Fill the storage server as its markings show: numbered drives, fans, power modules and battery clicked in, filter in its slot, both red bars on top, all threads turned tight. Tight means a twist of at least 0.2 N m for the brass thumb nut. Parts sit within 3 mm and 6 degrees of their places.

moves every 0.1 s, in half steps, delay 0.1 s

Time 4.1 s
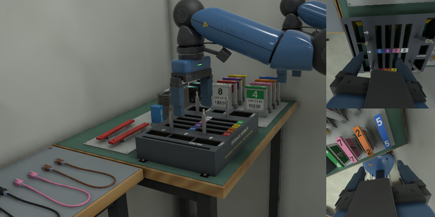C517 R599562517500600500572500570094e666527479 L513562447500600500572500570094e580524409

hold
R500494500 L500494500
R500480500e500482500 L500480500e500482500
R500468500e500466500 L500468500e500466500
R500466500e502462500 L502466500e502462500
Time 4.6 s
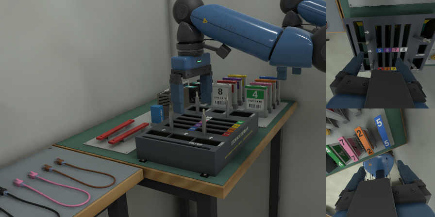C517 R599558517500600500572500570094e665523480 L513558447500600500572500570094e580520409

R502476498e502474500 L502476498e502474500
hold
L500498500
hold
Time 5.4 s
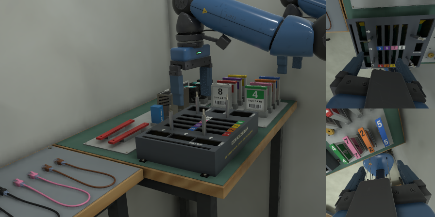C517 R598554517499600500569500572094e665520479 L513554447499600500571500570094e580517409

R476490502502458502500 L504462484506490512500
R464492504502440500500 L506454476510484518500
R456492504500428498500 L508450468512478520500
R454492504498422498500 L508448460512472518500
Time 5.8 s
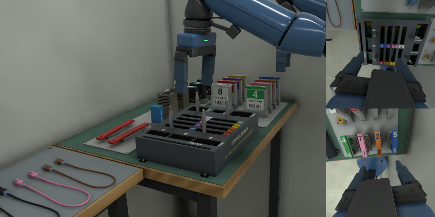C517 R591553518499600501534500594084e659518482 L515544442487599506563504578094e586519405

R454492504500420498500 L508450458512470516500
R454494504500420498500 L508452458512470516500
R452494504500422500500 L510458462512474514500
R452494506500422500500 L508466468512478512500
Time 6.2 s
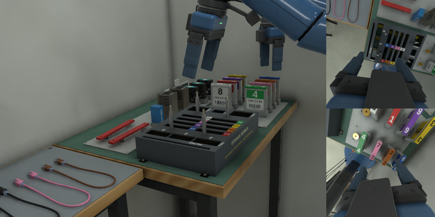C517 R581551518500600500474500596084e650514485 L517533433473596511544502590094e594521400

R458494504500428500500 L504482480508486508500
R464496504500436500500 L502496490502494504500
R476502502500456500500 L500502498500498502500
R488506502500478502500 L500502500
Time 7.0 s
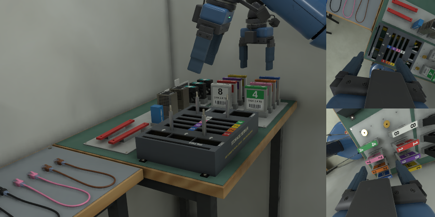C517 R572552520500600500430500572084e643511488 L517531430468594512537500593094e597521398

hold
B499505503
B498514509
B496524516
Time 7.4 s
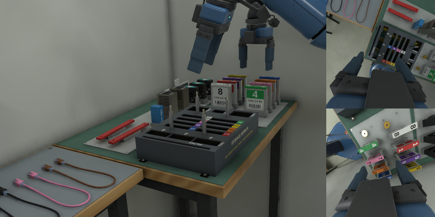C517 R570552517500600499430500571084e641511485 L516531427468594512536501593094e596521395

B494532522
R494498488 B492538527
B491543530
B491546531
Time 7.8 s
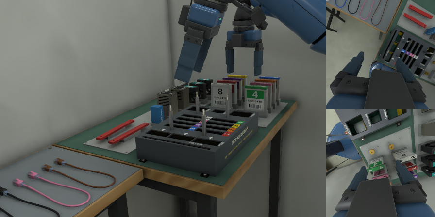C517 R553552495500600500424500565084e627511470 L506532401467594509529500596094e588521377

B491546531
B491543530
B492539528
B493535525
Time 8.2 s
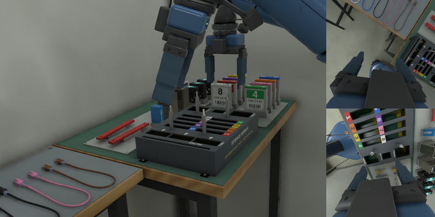C517 R535552468500600500419500558084e611511450 L497532371467594507520500598094e582521354

B495528519
B496519513
B498509507
hold
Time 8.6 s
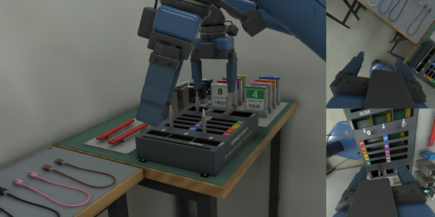C517 R527552454500600500416500554084e604511441 L494532355467594506515500599094e579521343

hold
hold
hold
hold
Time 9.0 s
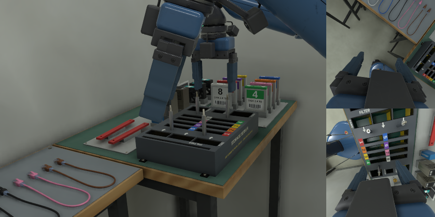C517 R528552457500600500416500555084e604511441 L495531358466594505515501599094e579521344

R500498496 B500500500
R508496508
R520496526
R540498552
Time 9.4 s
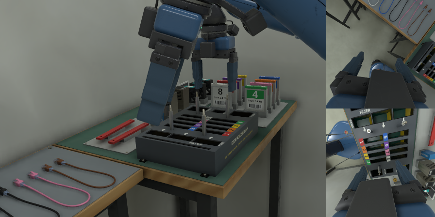C517 R530551458500600500416500554084e606512442 L494532356466594505515500599094e579521343

R556500570
R564502580
R568504584
R568504584
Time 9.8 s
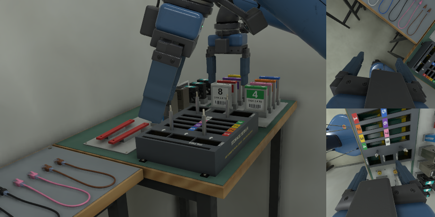C517 R543552476500600499416500555084e614515446 L495531357466594505515500599094e579521344

R568504584
R570506586
R568506588
R568506586
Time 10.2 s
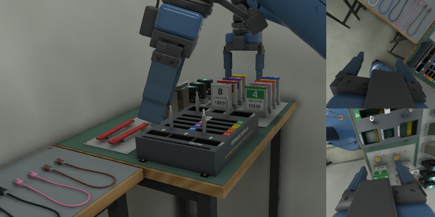C517 R558553495499600499416500555084e621516451 L494531357466594505515500599094e579521344

R570506586
R570506586
R566506584
R560506578
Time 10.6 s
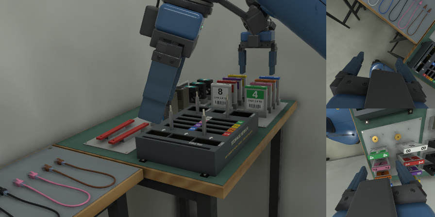C517 R573554514500600499416500555084e625516457 L494531357466594505515500599094e579521344

R552504566
R534506544
R518508522
R506506508
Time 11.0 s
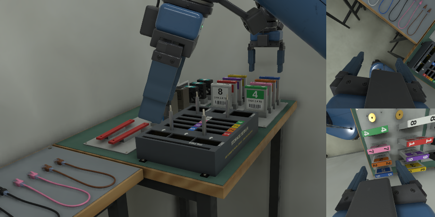C517 R582556524500600499416500555084e627515461 L495531357466594505515500599094e579521344

hold
hold
hold
R500514502
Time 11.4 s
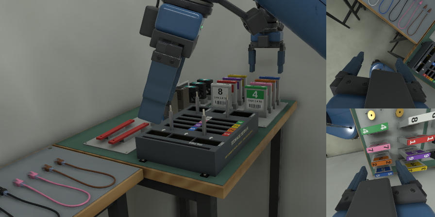C517 R582556524500600500416500555084e627515461 L494531357466594505515500599094e579521344

R500532504
R500542502
R500546502502500500500
R500542500
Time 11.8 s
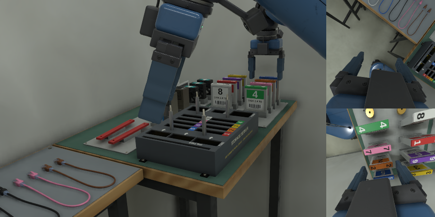C517 R582565525500600500416500555084e627515460 L494531357466594505515500599094e579521344

R500532500
R500516500
hold
R500500500
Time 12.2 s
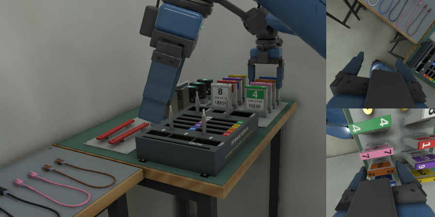C517 R581569525500600501416500555084e628516460 L494531357466594505515500599094e579521344

R500500500500500500460
R500498500500500500460
R500498500500500500460
hold
R500500500500500500460
R500500500500500500490
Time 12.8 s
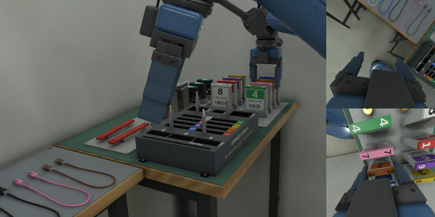C517 R581569525500600501416500555070e628516460 L494531357466594505515500599094e579521344

R500496500500500500490
R500486500500500500490
R500470500
R500446500
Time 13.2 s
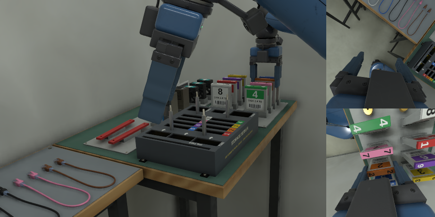C517 R581566525500600501416500555070e628516460 L494531357466594505515500599094e579521344

R500426498
R500418494502500502500
R500422486506500506500
R498428474516500512500
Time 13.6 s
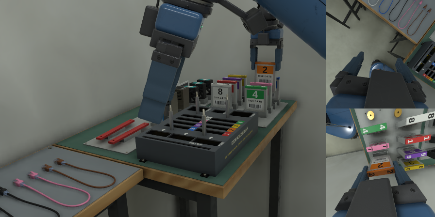C517 R581550524498600503416496555070e627515460 L494531357466594505515500599094e579521344

R494436460524500516500
R482442442522500518500
R468448424516498518500
R454466416508498516500
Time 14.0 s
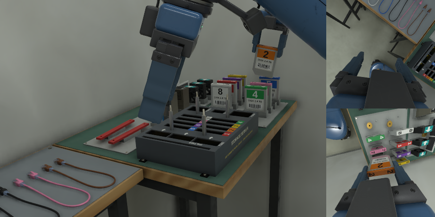C517 R577537511485597519418477552070e633519449 L495531357466594505515500599094e579521344

R444484412500498512500
R438494412494500508500
R438500412492500506500
R438502412492498504500
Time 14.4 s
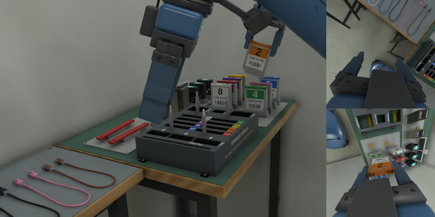C517 R565535492478596517419472552070e633520443 L494531357466594505515500599094e579521344

R436500412492498504500
R436500412492498504500
R434500412492498502500
R432502414490500500500
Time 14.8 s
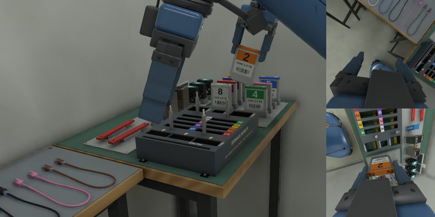C517 R551535473476596512419473553070e628520440 L495531357466594505515500599094e579521344

R432506414490500498500
R432514418490498494500
R432524424490498488500
R436536436492500480500
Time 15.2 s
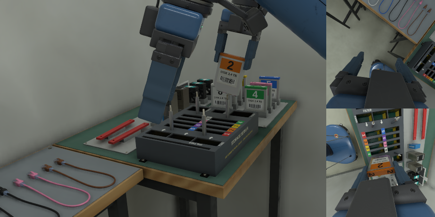C517 R536538455481598504418482554070e617517438 L494531357466594505515500599094e579521344

R444544450494500472500
R458548468494500474500
R472548480496500482500
R486542492498500492500
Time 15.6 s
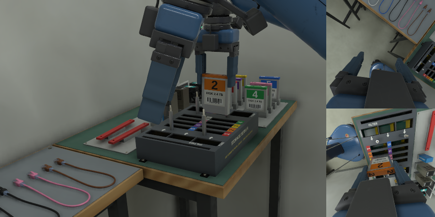C517 R526549446499600501416499554070e604511438 L494532357466594505515500599094e579521344

R496530498
R502516500500500500500
hold
hold
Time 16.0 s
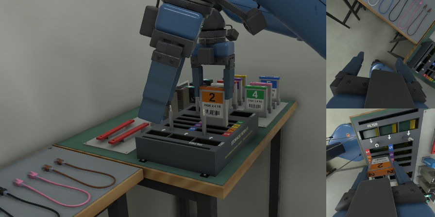C517 R526554446500600500416500554070e604511437 L495531357466594505515500599094e579521344

hold
R498502500
R498506500
R500510500
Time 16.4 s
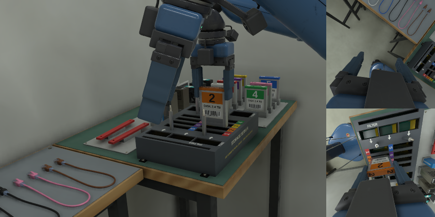C517 R526555446500600501416500554070e604511437 L494531357466594505515500599094e579521344

R502514500
R502520500
R500524500
R500532498
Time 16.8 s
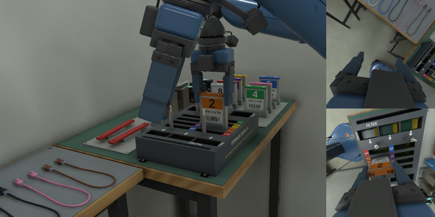C517 R526559446500600501416500554070e604511437 L494531357466594505515500599094e579521344

R500538500
R500544500
R500538500
R500530500
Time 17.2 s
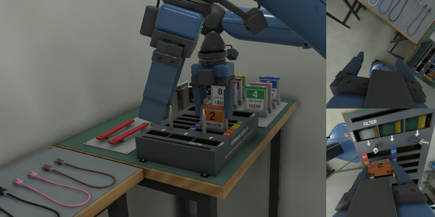C517 R526568446501600501416500554070e605512437 L494531357466594505515500599094e579521344

R500522500
R498524500
hold
hold
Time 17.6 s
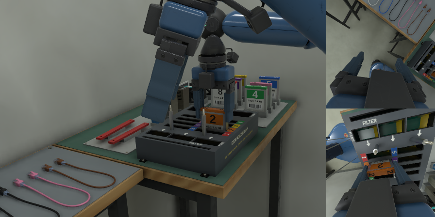C517 R526568446500600500416500554070e604511437 L495531357466594505515500599094e580521344

hold
R498518500
R498512500
R498506500
R498502500500500500510
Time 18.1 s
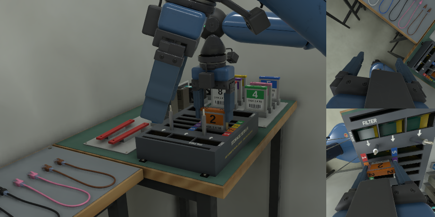C517 R526568446500600500416500554070e605512437 L495531357466594505515500599094e579522344

R498500500500500500506
hold
hold
R500498498
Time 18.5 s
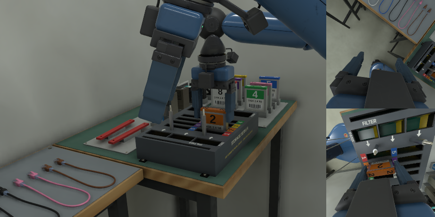C517 R526568446500600500416500554080e605512437 L494531357466594505515500599094e579522344

R502486498
R502468502500502500500
R504442512500510500500
R510426526500522500508
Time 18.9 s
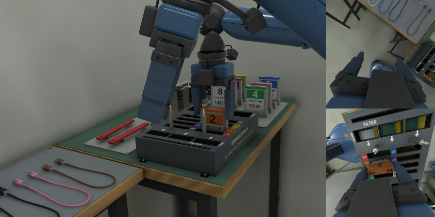C517 R526563446500600500417500556076e605511438 L494531357466594505515500599094e579521344

R520438554500546500500
R528460580500568500500
R532480594500578500500
R534494596500580500500
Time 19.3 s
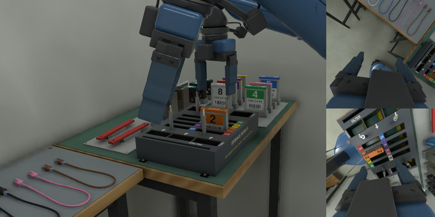C517 R530551460500600500445500583084e607512443 L494531357466594505515500599094e579521344

R536502594500580498500
R534506592502580498500
R532508592502580500500
R534508592500580500500
